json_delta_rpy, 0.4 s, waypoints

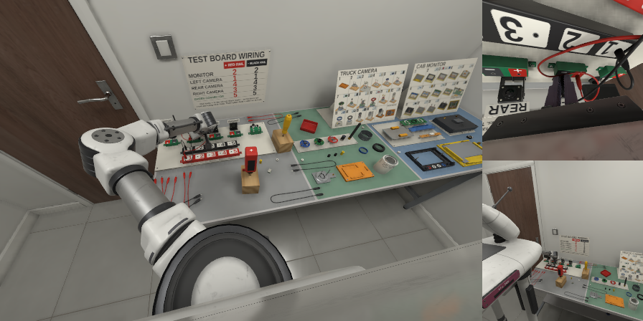R 906 83 53, 54 30 -79, -48 88 1, 8. Base. Head -11 52. Camera 244 -15 654, 60 -12 -79, -20 -98 0

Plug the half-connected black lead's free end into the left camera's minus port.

{"arm": {"position": {"x": 0.0, "y": 0.0, "z": 1.0}, "grip": 0.17}, "head": {"pan": 0.1, "tilt": 0.0}}
